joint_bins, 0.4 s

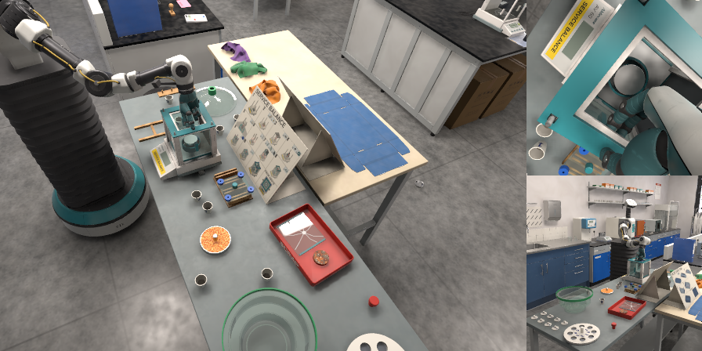R joints 34 49 64 21 -101 -104, 377 -704 229, -14 -81 -57, 10 56 -82, 12, tips 16 36 123, 23 63 125, 6 63 125, -10 43 56, -22 41 51. Torso joints 443. Base. Camera -32 -1622 1123, 42 49 -76, 80 -60 6

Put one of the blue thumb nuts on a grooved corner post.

129 130 144 131 112 133 74 127 121 129 128 132 128 128 132 128 128 126 134 128 127 132 128 128 128 128
